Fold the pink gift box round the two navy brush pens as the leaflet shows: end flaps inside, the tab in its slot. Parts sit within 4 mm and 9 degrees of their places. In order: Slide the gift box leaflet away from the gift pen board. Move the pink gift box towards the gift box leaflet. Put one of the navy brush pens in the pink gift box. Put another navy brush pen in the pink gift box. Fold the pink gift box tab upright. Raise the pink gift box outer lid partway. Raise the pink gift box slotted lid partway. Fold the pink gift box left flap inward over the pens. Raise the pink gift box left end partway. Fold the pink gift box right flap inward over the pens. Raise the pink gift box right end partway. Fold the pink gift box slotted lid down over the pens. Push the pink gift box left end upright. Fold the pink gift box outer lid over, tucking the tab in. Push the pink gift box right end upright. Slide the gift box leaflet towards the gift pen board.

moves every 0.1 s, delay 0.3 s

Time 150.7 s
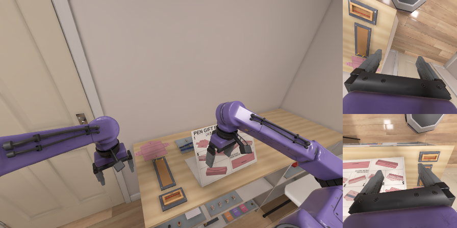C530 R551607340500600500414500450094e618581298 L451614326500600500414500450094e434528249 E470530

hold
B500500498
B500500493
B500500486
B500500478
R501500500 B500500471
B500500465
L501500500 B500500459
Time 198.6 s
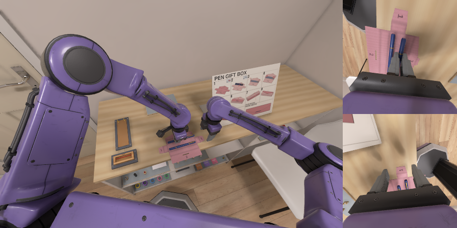C552 R548650333500600500530500405062e613594279 L510653325500600500470500595010e460534303 E508552

hold
L501506500
L501511500
L501514500
L500513500
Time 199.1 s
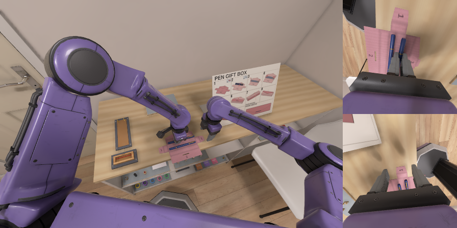C552 R548650333500600500530500405062e613594279 L510654325500600500470500596010e461534303 E508552

L500509500
hold
L500501500501500500500
hold
hold
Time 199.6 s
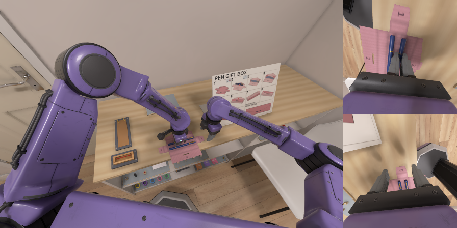C552 R548650333500600500530500405062e613594279 L510658324500600500470500596010e463537304 E508552

hold
L500501500500500500504
hold
L500497500
L500489500
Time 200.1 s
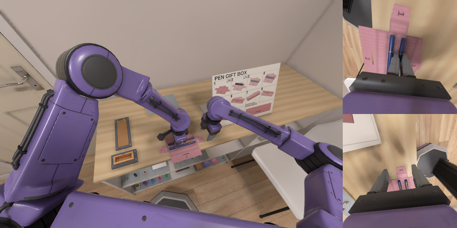C552 R548650333500600500530500405062e613594279 L510659325500600501470499596010e464537304 E508552

L503486509
L509489525
L512499531
L510509523
L505512509
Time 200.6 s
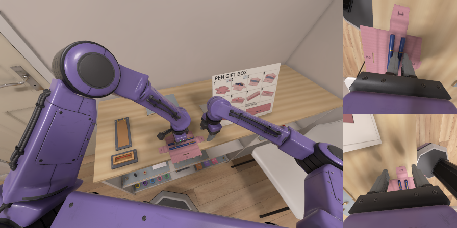C552 R548650333500600500530500405062e613594279 L510656325500600501470499596014e463536303 E508552

L503509499
L502504495
L502501494
L501500495
L501500496
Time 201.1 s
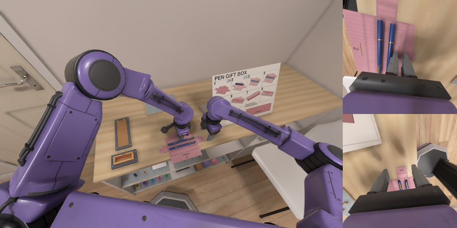C552 R548650333500600500530500405062e613594279 L514658332500600500470500595014e464541306 E508552

L501500496
L501500496
hold
hold
L500499501
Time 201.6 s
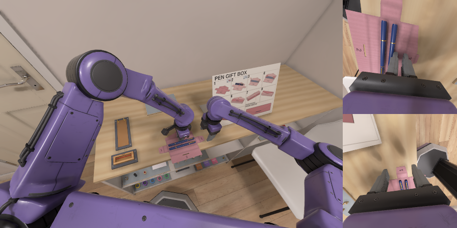C552 R548650333500600500530500405062e613594279 L514659331500600501470499596014e465540305 E508552

L498498505e494502504
R495501498 L495495515
R485504495 L491491529
R474507492 L484490538
R466509490 L477493539
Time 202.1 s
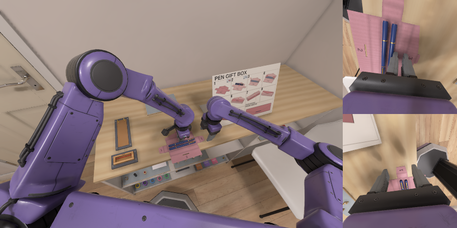C552 R548650333500600500530500405062e613594279 L514658330500600501470499596014e465540305 E508552

R465509489e482507513 L476497531
R468508489500501500500e483508511 L484499519
R477506492
hold
R495501498
